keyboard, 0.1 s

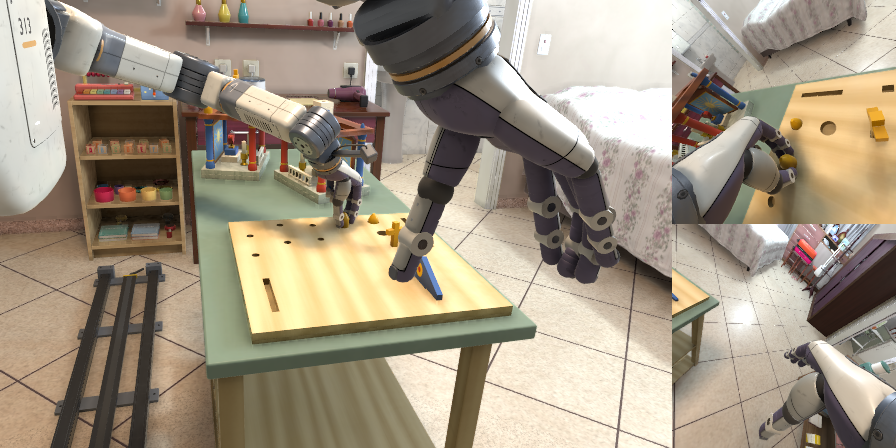R 109 152 325, 0 100 0, 97 0 26, 96, tips 15 -12 123, 21 106 124, 4 106 125, -13 107 122, -28 104 102. L 38 403 1021, 0 100 0, -50 0 -87, 17, tips 15 -28 125, 24 -60 126, 7 -60 126, -10 -40 66, -21 -39 59. Base. Camera 439, 2 38 93, 100 -5 0

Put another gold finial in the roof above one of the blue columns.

L> r2 x15 little 0 0 -1
